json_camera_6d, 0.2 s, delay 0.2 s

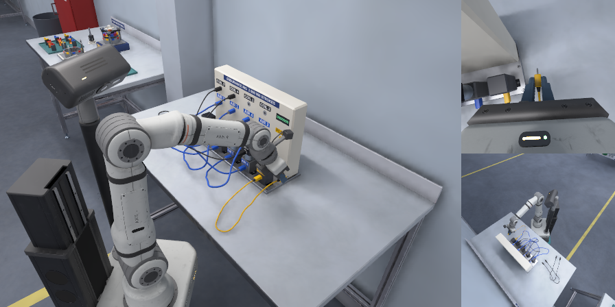R 164 78 1118, 43 57 70, 50 49 -71, 13. Base. Camera 811, 0 -81 -58
{"arm": {"position": [0.164, 0.078, 1.118], "rotation": [0.748, -0.660, 0.072, 0.503, 0.493, -0.710], "gripper": 0.013}, "base": [0.000, 0.000, 0.000]}

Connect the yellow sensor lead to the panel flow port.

{"arm": {"position": [0.141, -0.013, 1.141], "rotation": [0.699, -0.702, 0.136, 0.593, 0.463, -0.658], "gripper": 0.000}, "base": [0.000, 0.000, 0.000]}
